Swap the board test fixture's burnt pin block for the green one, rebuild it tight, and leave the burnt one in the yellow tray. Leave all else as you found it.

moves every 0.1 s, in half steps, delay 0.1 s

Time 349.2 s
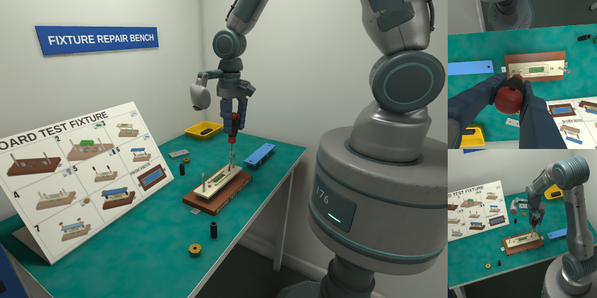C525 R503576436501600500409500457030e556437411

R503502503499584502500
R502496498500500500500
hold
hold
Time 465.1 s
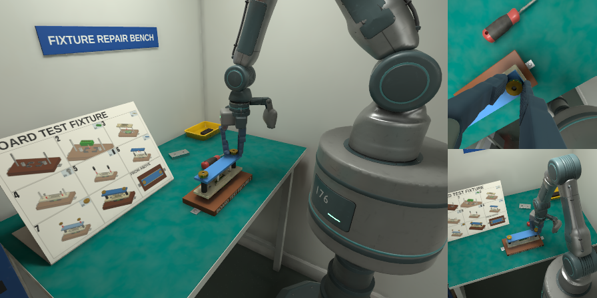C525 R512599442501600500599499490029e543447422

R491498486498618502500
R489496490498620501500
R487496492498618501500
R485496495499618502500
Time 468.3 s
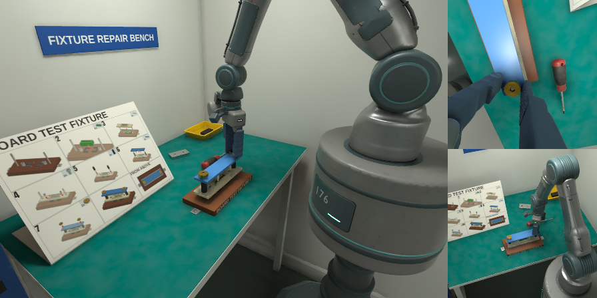C525 R505599445501600500438500578037e541449424

R497498483499382501500
R501498483500382500500
R503498481500382500500
R509496480500382500500
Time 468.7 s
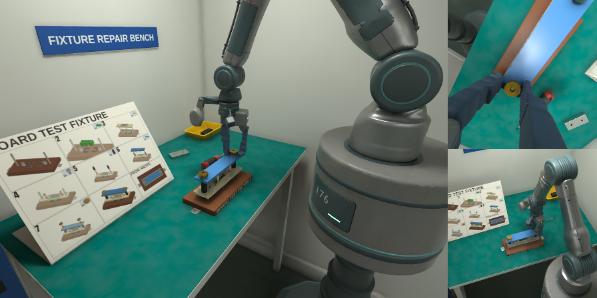C525 R504599442500600500400500504037e541449422

R513496483500382500500
R514498487499382502500
R516498491500382500500
R519498493500382500500
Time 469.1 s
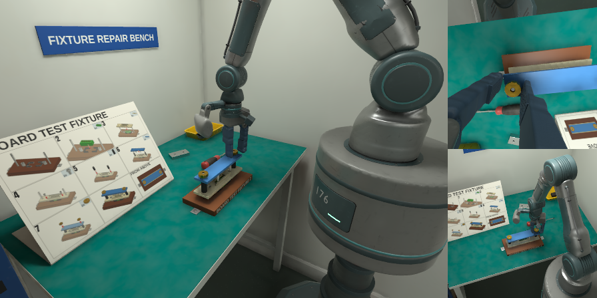C525 R506599439499600500431499427037e541448421

R521498494500382500500
R520498500500382500500
R519498504502382500500
R518498508502382500500
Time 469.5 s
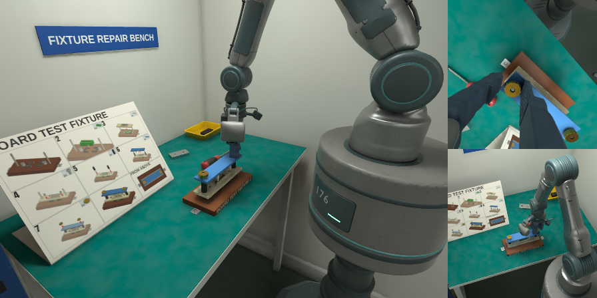C525 R509599438500600499510499401037e543447421

R516496511500382500500
R513496515500380500500
R509498514501380498500
R506498516503382500500
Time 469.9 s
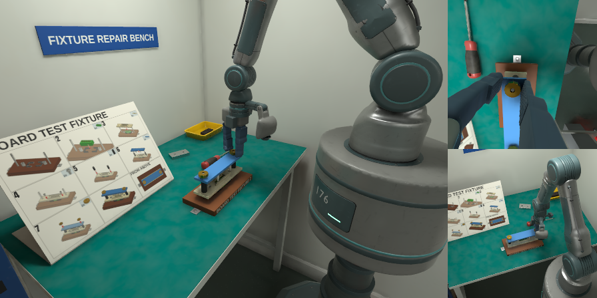C525 R512599441500600499582499443037e544447423

R502498515503382501500
R500496515502382499500
R497498512502384500500
R497498508500402500500
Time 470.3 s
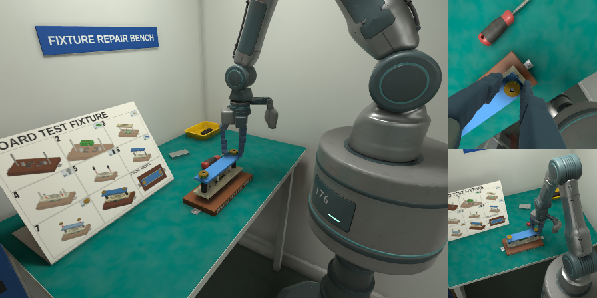C525 R512599444501600500597499525037e544447425

R496498501500426500500
R497498498502456501500
hold
R503498500500498500500
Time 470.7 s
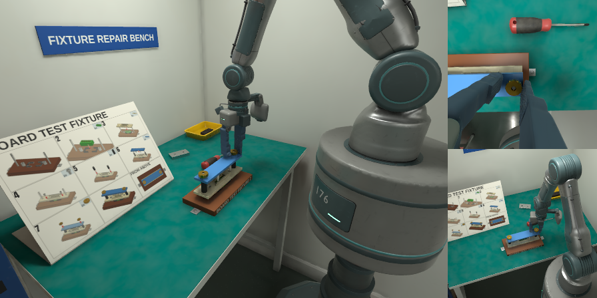C525 R511599445500600500575500566037e544448425

hold
hold
R503496497500500500484
hold
